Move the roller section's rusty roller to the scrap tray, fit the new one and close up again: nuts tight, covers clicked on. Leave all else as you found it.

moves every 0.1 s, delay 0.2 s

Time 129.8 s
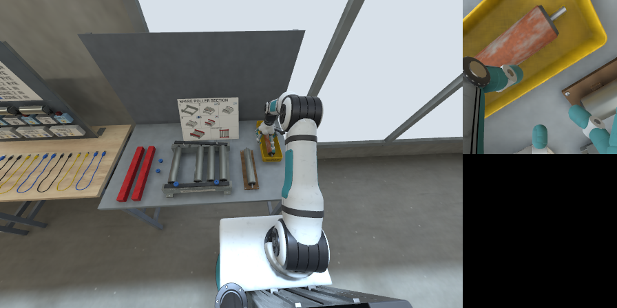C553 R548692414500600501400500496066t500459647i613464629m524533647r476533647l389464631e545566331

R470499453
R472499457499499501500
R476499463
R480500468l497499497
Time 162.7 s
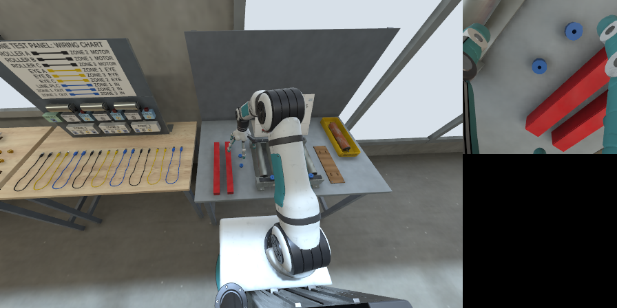C553 R512689404500600500401500514158t500413647i587472646m551571647r449571647l413472646e529562326

Rt500519505i487504504m491487504r509488504l513504504
Rt500536507i479507506m487482506r513482506l521507506
Rt500536505i479507505m487482505r513482505l521507505
Rt500532501i478507503m487482503r513482503l522507503
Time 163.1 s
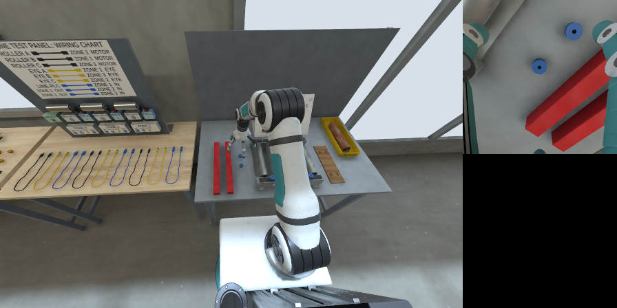C553 R512689404500600500401500514152t500418648i582473647m550568647r450568647l418473647e529562326

Rt500520498i478507501m487482501r514482501l522507501
Rt500514496i478507499m487482499r513482499l522507499
Rt500510495i479507498m487482498r513482498l521507498
Rt500508496i482506497m490486497r510486497l518506497
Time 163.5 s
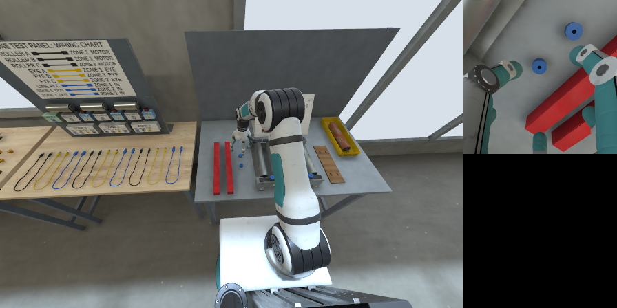C553 R512689404500600500401500514087t500460653i555482652m533546653r467546653l445482652e529562326

Rt500505497i487504496m492490496r508489496l514504496
Ri491503496m495493496r505493496l509503496
Rr503496497
hold
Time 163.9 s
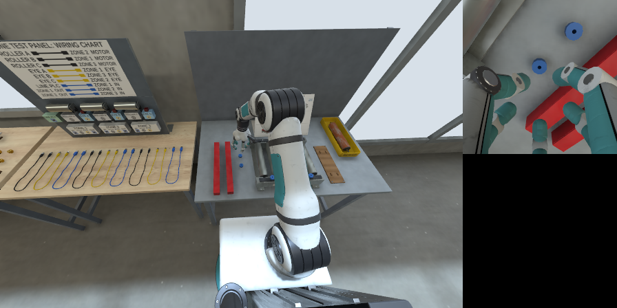C553 R512689404500600500401500514046t500471647i530490649m519526649r481526649l470490649e529562326

R501501499t500499500i500500499
R501514499
R502529499
R502538499
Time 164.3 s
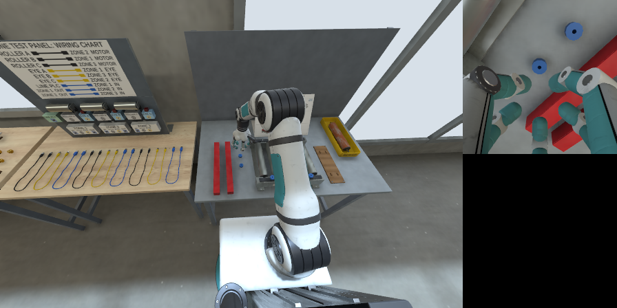C553 R512690404500600500401500514042t500472646i527491647m517524647r483523647l472491647e529562326

R501539499
R501536498
R501530498
R501522499
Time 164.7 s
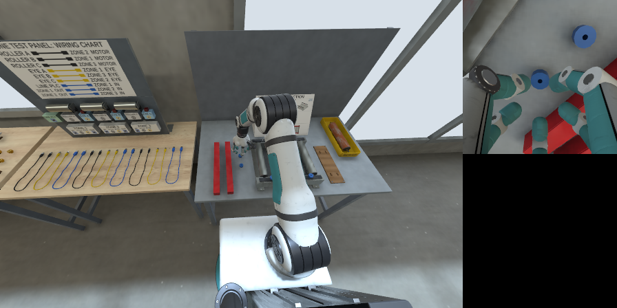C553 R512706404500600499401500514042t500471646i528491646m517524647r483523647l472491647e527573333

R501515499
R501507499
R501502499
hold
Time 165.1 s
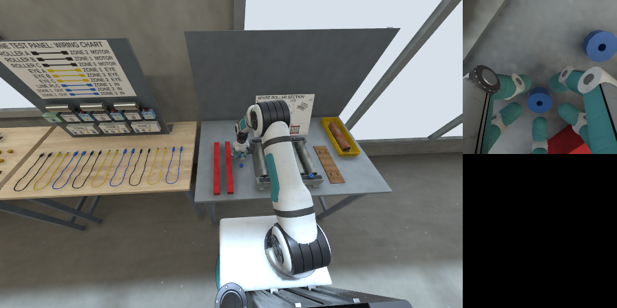C553 R512715404500600500401500514042t500471646i528491646m517524647r483523647l472491647e527577336

hold
Rt500501501i499500501m498498500r501498500l502501500
Rt500505501i496501501m496495500r503496500l505502500
Rt500508500i493502500m495492500r505493500l508503500
Rt500510500i490503500m494491500r506491500l510503500
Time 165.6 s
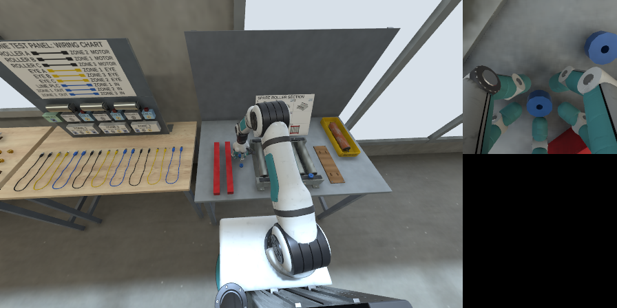C553 R512716404500600500401500514040t500472647i528491647m516523647r484522647l473492647e527578336

Ri489504500m496495500l506501500
Rt500506499i494502499m496495499r504495499l506502499
Rt500503499i498501499r502498499l503501499
Rt500507496i492503495m494491495r506492495l510503495
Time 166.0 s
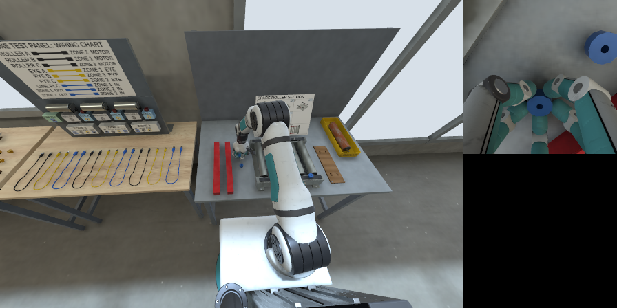C553 R512716404500600500401500514023t500481648i518494648m511516648r488516648l481494648e527578336

Rt500512493i485505491m490485490r510486490l517505490
Rt500515492i481506489m487482487r513483488l520506488
Rr512484488
Rm488483488r511484489
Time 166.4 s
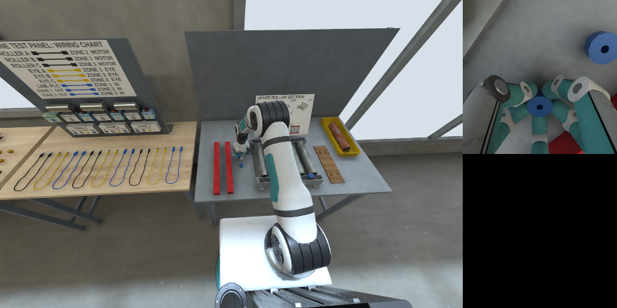C553 R512716404500600500401500514021t500481647i518494647m511515647r489515647l482495647e527578336

Rl519505489
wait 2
R501486499500496500500
R501472499500492500500
R501456499500488500500
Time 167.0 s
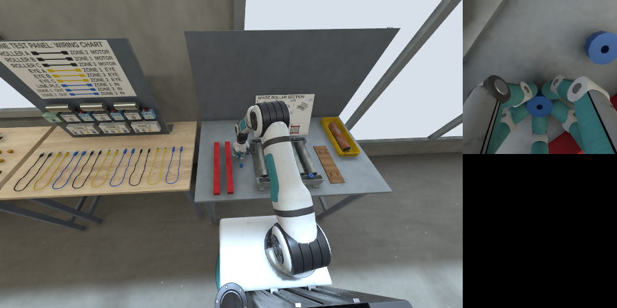C553 R512716404500600500401500514020t500481647i517494647m510515647r489515647l482495647e527578336

R502447500500484500500
R509445510500478500500
R518452521500472500500i483507489l519504489
R529471535500465500500
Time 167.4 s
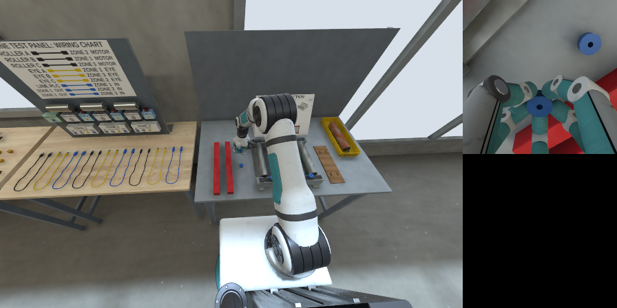C553 R513696404500600500400500493020t500481647i517494647m510515647r489515647l482495647e529565329

R536489544500459500500
R541499546500456499500
R543499542500456499500
R545499526501458500500
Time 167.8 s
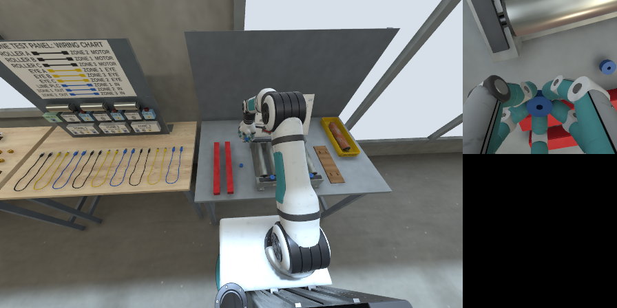C553 R525686420500600500418500443020t500481647i517494646m510515647r489514647l482495647e536573335

R547499509501462500500
R542501495501470500500
R533504489501480500500
R521509490500490500500i483507490m490482488
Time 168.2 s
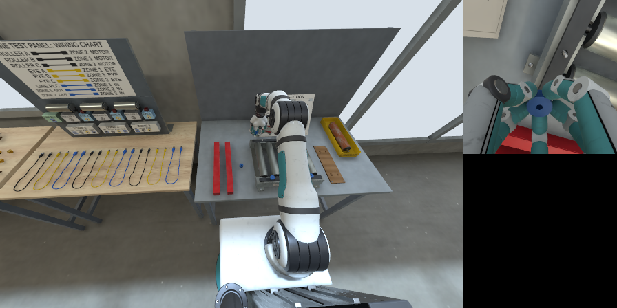C553 R542686430500600500458500409020t500481647i517494646m510515647r489514647l482495647e542578338

R510512495
R504509498500499499500
R501503498
hold
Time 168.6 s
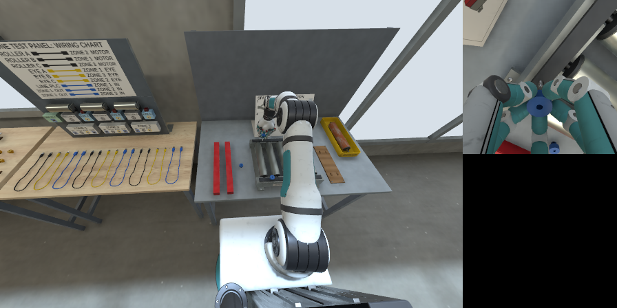C553 R551691427500600500475500403020t500481647i517494646m511515647r489514647l482495647e547578338

hold
hold
hold
R501502500
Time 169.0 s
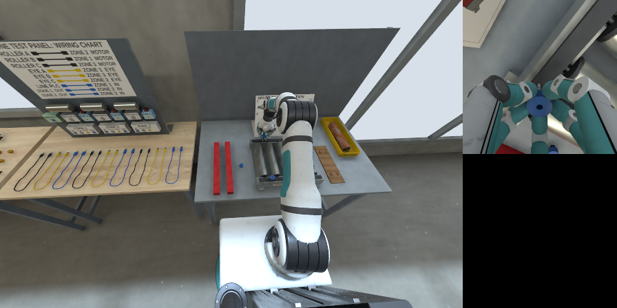C553 R551691427501600500476500403020t500481647i517494646m511515647r489514647l482495647e547578338

R501504500
R500505499
R500504499
R500504499
R501504499
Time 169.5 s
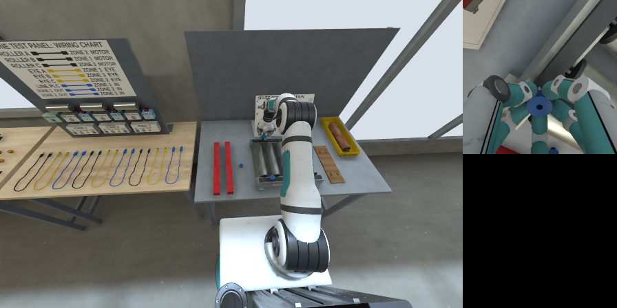C553 R551693427501600500476500403020t500481647i517494646m511515647r489514647l482495647e547579338

hold
hold
hold
R501502499500522501500
